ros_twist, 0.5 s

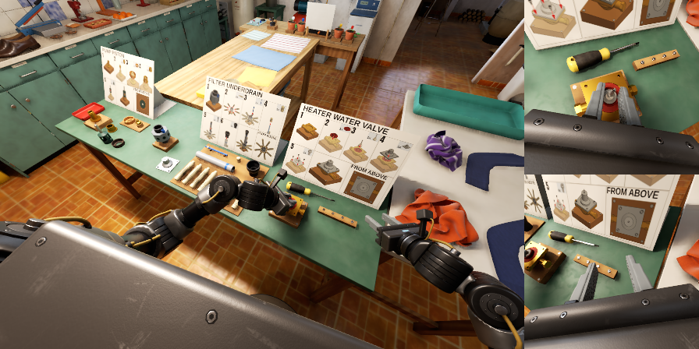R 495 -230 130, 74 36 -57, 44 -90 0, 46. L 502 46 87, 54 -46 -71, -65 -76 1, 22. Base. Camera 121 24 703, 58 20 -79, 32 -95 0

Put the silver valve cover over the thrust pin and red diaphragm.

right_twist: {linear: {x: 0.000, y: 0.000, z: 0.000}, angular: {x: 0.00, y: 0.00, z: 0.00}}
right_gripper: {position: 0.046}
left_twist: {linear: {x: -0.026, y: 0.116, z: 0.077}, angular: {x: 0.00, y: -0.02, z: 0.04}}
left_gripper: {position: 0.025}
cmd_vel: {linear: {x: 0.000, y: 0.000}, angular: {z: 0.000}}
